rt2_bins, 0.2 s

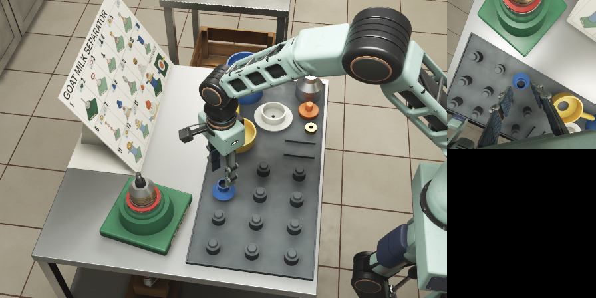R 535 -76 957, 0 0 -100, 71 -70 0, 48. Base. Camera 391 713 2028, 11 -62 -78, -99 -16 -2

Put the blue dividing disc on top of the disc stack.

0 126 127 125 128 128 128 166 128 128 128
